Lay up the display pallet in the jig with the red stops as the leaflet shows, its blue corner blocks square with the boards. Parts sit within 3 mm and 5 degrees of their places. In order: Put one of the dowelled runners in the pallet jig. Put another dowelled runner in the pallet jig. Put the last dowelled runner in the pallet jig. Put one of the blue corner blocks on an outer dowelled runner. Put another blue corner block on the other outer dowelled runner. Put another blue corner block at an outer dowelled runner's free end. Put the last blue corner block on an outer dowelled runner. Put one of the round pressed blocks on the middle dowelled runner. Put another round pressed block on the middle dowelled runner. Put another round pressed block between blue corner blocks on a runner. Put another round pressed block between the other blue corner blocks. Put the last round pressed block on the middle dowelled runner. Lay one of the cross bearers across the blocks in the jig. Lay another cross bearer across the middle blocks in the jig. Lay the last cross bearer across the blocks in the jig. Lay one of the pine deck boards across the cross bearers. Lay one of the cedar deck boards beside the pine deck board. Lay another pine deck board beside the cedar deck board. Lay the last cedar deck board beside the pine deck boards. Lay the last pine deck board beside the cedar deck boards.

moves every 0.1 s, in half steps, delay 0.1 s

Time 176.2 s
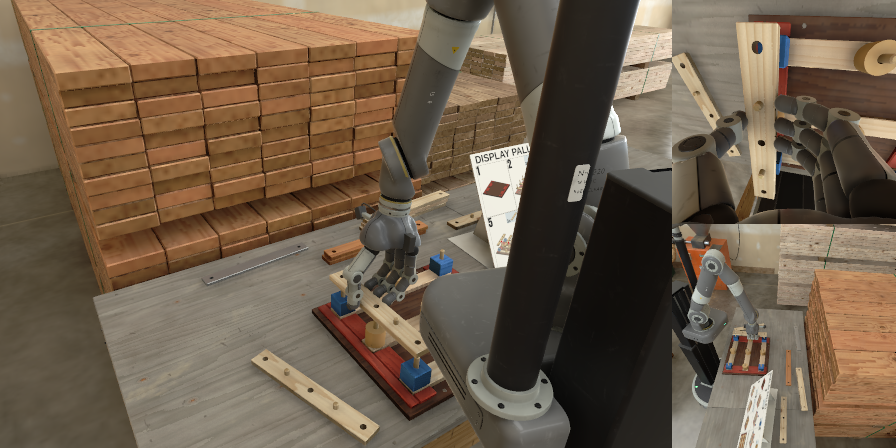C529 R521652448488599490584516552034t500440677i530497668m500497668r470497668e552494419

hold
R500504500
R503506499500502500500
R503508499502502501500
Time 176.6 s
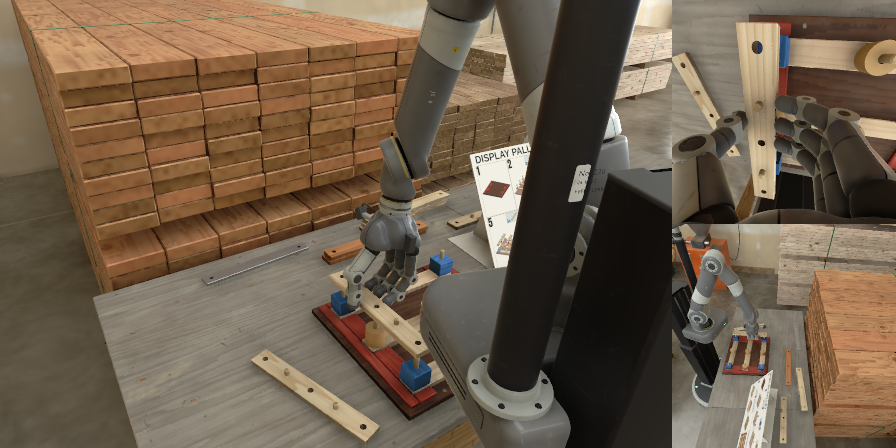C529 R521652448487599490584516553034t500440677i530497668m500497668r470497668e552494419

R500508500
R501508498503500499500
R501508498
R501508498
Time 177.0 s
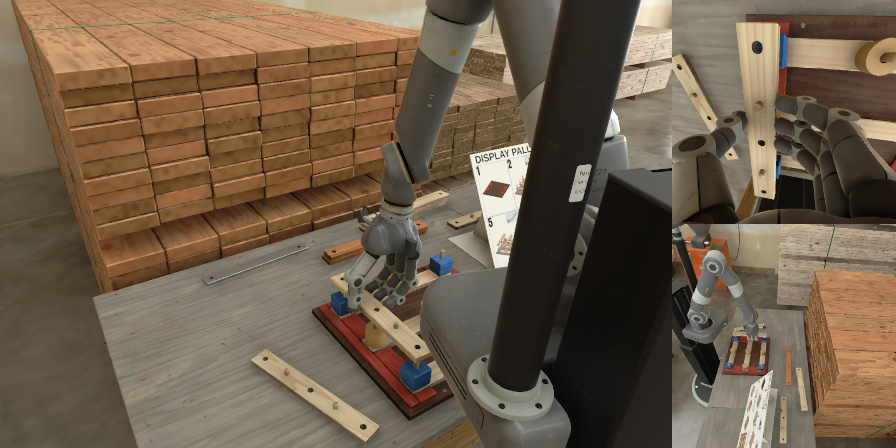C529 R521654448487599492584515552034t500440677i530497668m500497668r470497668e552495420

R500508500
R500510500
R500510500
R500510500
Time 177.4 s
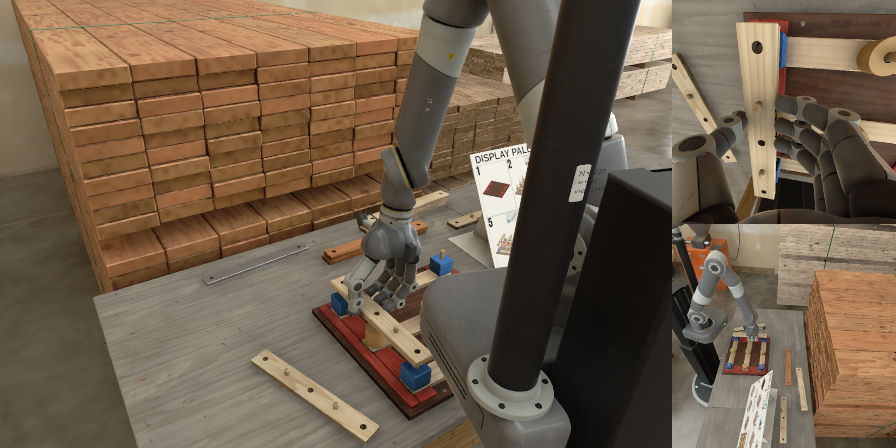C529 R521656448487599492584515552034t500440677i530497668m500497668r470497668e551496422

R502508501
R500508500
R500510500
R500510500
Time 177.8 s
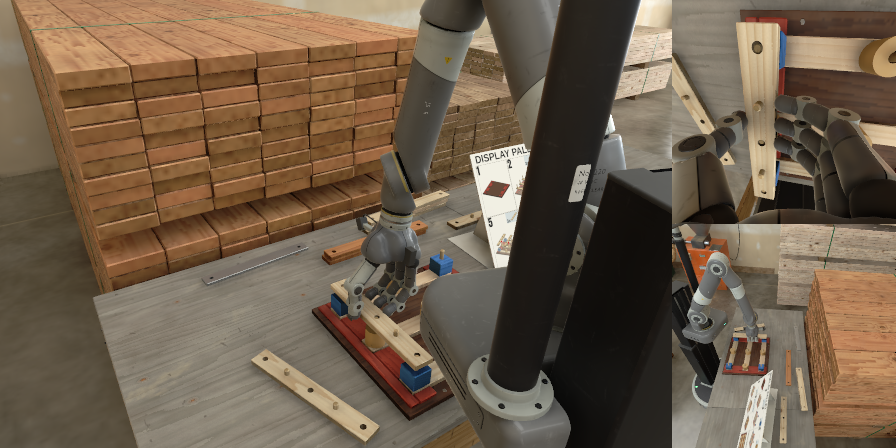C529 R521658448487599492584515552034t500440677i530497668m500497668r470497668e550498425

R500510500
R502510501
R502508501
R500504500
